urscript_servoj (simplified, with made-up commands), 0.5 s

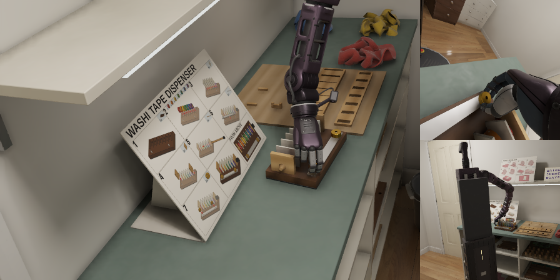R joints 5 65 -70 73 -16 25 41, 240 -343 46, 4 -2 -100, 46 89 0, 18, tips 12 23 104, 21 55 106, 5 53 104, -8 34 48, -18 34 44. Torso joints 928. Base. Camera 847 486 785, -33 -78 -53, -87 47 -14
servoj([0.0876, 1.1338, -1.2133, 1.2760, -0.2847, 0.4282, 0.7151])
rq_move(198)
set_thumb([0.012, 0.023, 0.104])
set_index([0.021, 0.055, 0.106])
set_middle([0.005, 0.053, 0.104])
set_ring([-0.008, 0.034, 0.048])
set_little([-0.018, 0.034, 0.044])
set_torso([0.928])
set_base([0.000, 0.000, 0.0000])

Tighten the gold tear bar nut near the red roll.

servoj([-0.0306, 1.1370, -1.0993, 1.3341, -0.1536, 0.3291, 0.6705])
rq_move(245)
set_thumb([0.016, 0.036, 0.101])
set_index([0.019, 0.047, 0.103])
set_middle([0.005, 0.049, 0.103])
set_ring([-0.008, 0.035, 0.047])
set_little([-0.018, 0.035, 0.042])
set_base([0.000, 0.000, 0.0001])
